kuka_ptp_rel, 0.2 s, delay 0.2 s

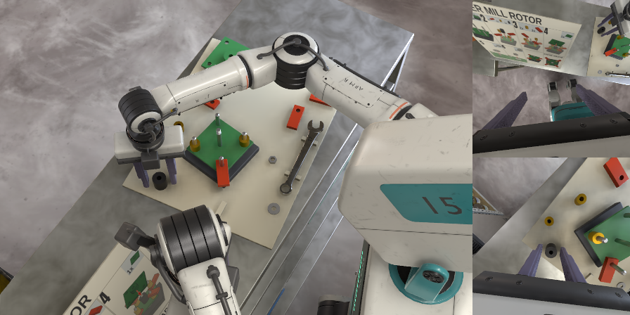R joints 88 32 -84 72 -93 94 -70, 565 -208 33, 0 0 -100, -94 -34 0, 46. L joints 153 25 -113 89 145 -101 57, 353 118 346, 0 0 -100, 0 -100 0, 128. Torso joints 314. Base. Camera 235 343 1221, 14 -47 -87, -97 -23 -3

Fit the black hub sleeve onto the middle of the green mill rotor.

R: GRIP(23.9)
